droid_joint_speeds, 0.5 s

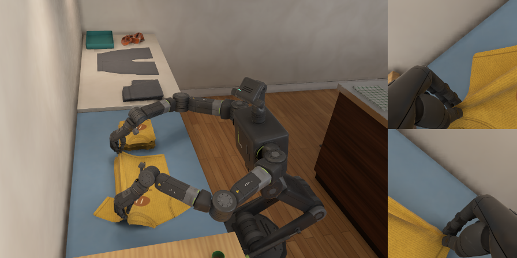R joints 97 34 -81 70 62 -66 39, 710 -221 74, 0 0 -100, 100 0 0, 0, tips 16 37 125, 22 52 126, 9 52 126, -12 47 122, -28 49 109. L joints 91 32 -70 70 55 -71 37, 711 209 75, 0 0 -100, -100 0 0, 0, tips 15 -36 125, 21 -52 126, 4 -52 126, -12 -47 122, -27 -49 109. Torso joints 168. Base. Camera 730 1217 1153, -23 -80 -55, -97 24 6

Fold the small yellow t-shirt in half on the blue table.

[0.04, 0.00, 0.03, 0.00, 0.02, -0.06, -0.03, 1.00, 0.000, 0.000, 0.000, 0.000, 0.000, 0.000, 0.000, 0.000, 0.000, 0.000, 0.000, 0.000, 0.000, 0.000, 0.000, 0.07, 0.00, -0.01, -0.01, 0.04, -0.04, -0.01, 1.00, 0.000, 0.000, 0.000, 0.000, 0.000, 0.000, 0.000, 0.000, 0.000, 0.000, 0.000, 0.000, 0.000, 0.000, 0.000, 0.000, 0.000, 0.000, 0.000]
